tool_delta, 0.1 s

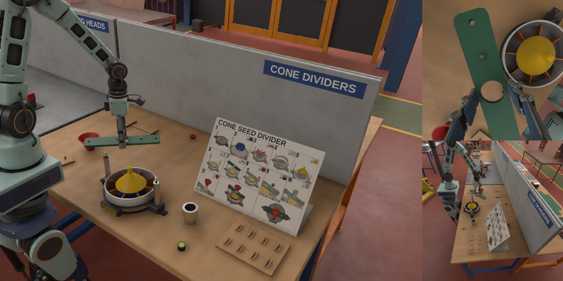R -306 691 1132, 0 100 0, 17 0 -99, 57. Base. Camera 1714, 3 52 86, 100 -5 0

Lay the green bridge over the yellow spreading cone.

R504529492500500518490 B500500500
